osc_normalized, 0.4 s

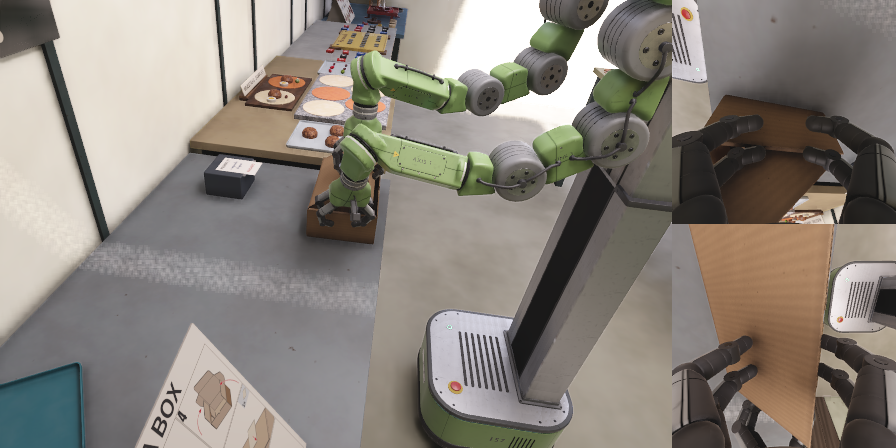R 535 14 150, 1 0 -100, -100 -2 -1, 69, tips 19 -41 142, 18 44 143, -18 44 142, -18 -40 142. L 557 145 79, 15 -32 -94, 96 26 6, 41, tips 19 29 131, 18 -29 131, -18 -27 130, -18 29 130. Base. Camera 490 1027 697, 7 -81 -58, -99 -14 7

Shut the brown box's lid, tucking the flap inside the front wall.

[0.014, 0.003, -0.011, 0.000, 0.000, 0.000, 0.13, 0.000, 0.000, 0.000, 0.000, -0.013, 0.001, 0.000, -0.013, -0.002, 0.000, -0.008, 0.001, 0.003, 0.000, -0.002, 0.000, 0.000, 0.000, 0.35, 0.000, 0.000, 0.000, 0.000, 0.000, 0.000, 0.000, 0.000, 0.000, 0.000, 0.000, 0.000, 0.000, 0.000, 0.000]
